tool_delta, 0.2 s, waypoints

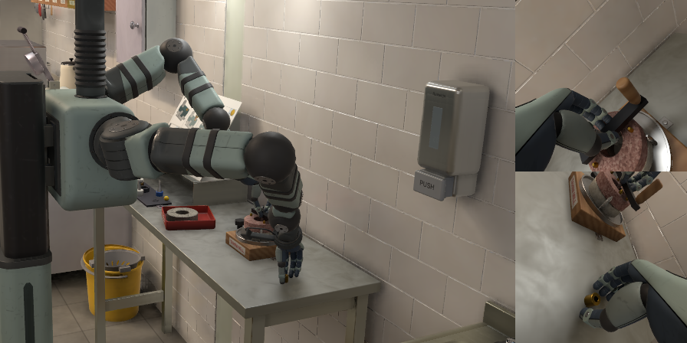R 92 630 1486, 0 100 0, 28 1 96, 30, tips 13 18 104, 18 61 105, 3 61 106, -10 61 102. L 46 542 1687, 12 98 -14, -89 4 -45, 11, tips 13 -25 104, 18 -49 105, 4 -49 105, -10 -47 102. Base. Camera 1394, 1 25 97, 100 -5 0

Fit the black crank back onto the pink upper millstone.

R500499500501500500501t500500500i500500500m501499499r500500500 L499500504499500500489t501477491i498515494m500504498r500503499 B500500500
